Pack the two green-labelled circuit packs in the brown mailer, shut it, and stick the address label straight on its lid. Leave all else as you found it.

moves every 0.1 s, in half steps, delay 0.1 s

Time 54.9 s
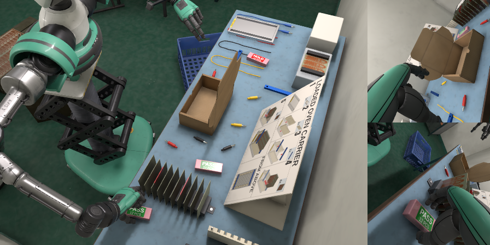C556 R464737326537593493520499598056t515511624i524582625m506582625r490540566l479539559e379658342 L513698489550584479470539587096t515512623i523394624m506394625r490460566l479461560e436690586

hold
hold
hold
R500504500t500504500i501497500m500497500
R500508500t500509500i501492500m500492500
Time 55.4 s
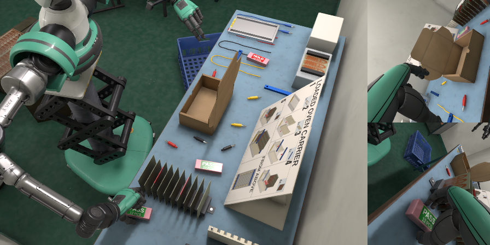C556 R464738326537593493520499598056t515511624i523582625m506582625r490540566l479539559e379659342 L513698489550584479470539587096t515512623i523394624m506394625r490460566l479461560e436690586

Rt500513500i501488500m500488500
Rt500511500i500488500m500488500
Rt500497500i500488500m500489500
Ri500488500m500500499
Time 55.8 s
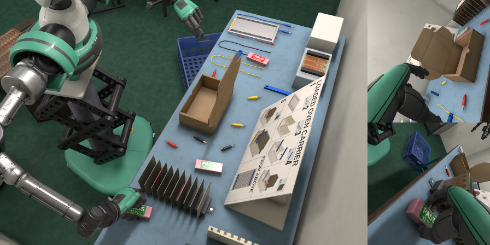C556 R464738327537593494520498598035t515522625i523574625m506570626r490540566l479539559e380659342 L513698490550584479470539587096t515512623i523394624m506394625r490460566l479461560e436690586

Rt500505499i501500500m500499499
Rt501513498i500499499m500497498r500500498l500500498
Rt501518497i500496498m500493498r500500497
R500508498498500502500i500494499m500492498r500500497l501500497
